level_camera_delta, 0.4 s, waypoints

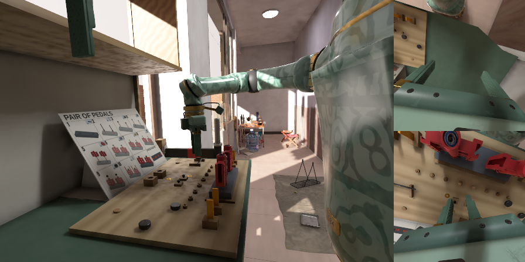R -9 161 694, 1 100 0, 24 -1 -97, 30. L -126 -63 164, 0 100 0, -24 0 -97, 110. Base. Camera 1078, -1 13 99, 100 5 0

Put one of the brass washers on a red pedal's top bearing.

R471557545500470501500 L500500500 B500500500
